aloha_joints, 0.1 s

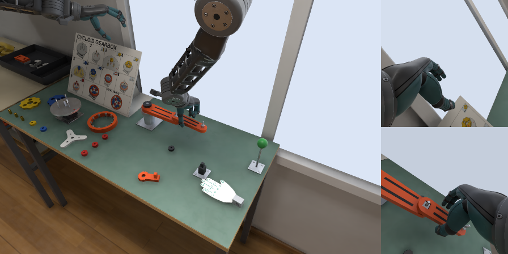R joints 26 46 -105 83 -31 -45 123, 293 -262 907, 0 -1 -100, 100 1 0, 55, tips 15 12 124, 24 82 125, 6 81 125, -10 41 66. L joints -32 40 -29 123 -40 -10 56, 327 99 1172, 45 -31 -84, -69 47 -55, 65, tips 15 -7 125, 21 -86 126, 4 -87 125, -12 -88 122. Torso joints 753. Base. Camera -359 -709 1555, 63 42 -66, 55 -83 0
[-0.551, 0.690, -0.505, 2.152, -0.705, -0.172, 0.979, 0.67, 0.015, -0.007, 0.125, 0.021, -0.086, 0.126, 0.004, -0.087, 0.125, -0.012, -0.088, 0.122, 0.451, 0.799, -1.827, 1.456, -0.547, -0.789, 2.153, 0.57, 0.015, 0.012, 0.124, 0.024, 0.082, 0.125, 0.006, 0.081, 0.125, -0.010, 0.041, 0.066, 0.753, 0.000, 0.000, 0.000]

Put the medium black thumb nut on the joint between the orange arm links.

[-0.552, 0.690, -0.505, 2.152, -0.705, -0.172, 0.979, 0.67, 0.015, -0.007, 0.125, 0.021, -0.086, 0.125, 0.004, -0.087, 0.125, -0.013, -0.088, 0.122, 0.466, 0.885, -1.815, 1.591, -0.525, -0.830, 2.108, 0.56, 0.015, 0.012, 0.124, 0.024, 0.081, 0.125, 0.006, 0.081, 0.125, -0.010, 0.041, 0.066, 0.753, 0.000, 0.000, 0.000]
